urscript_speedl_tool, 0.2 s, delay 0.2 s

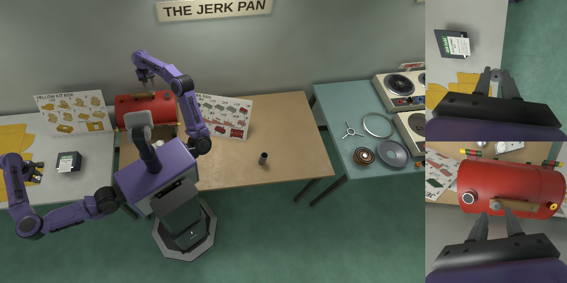R -381 1184 1043, 0 100 -1, -92 0 -40, 38. L -909 1264 481, 0 100 0, 1 0 -100, 27. Base. Camera 1591, 0 88 48, 100 0 0

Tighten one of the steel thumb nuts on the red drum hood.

speedl(in_tool([0.002, -0.006, -0.001, 0.00, 0.00, 0.00]), a=5) # right
rq_move(152) # right
speedl(in_tool([0.001, -0.004, -0.002, 0.00, 0.00, 0.00]), a=5) # left
rq_move(255) # left
set_base([0.002, 0.000, -0.20])
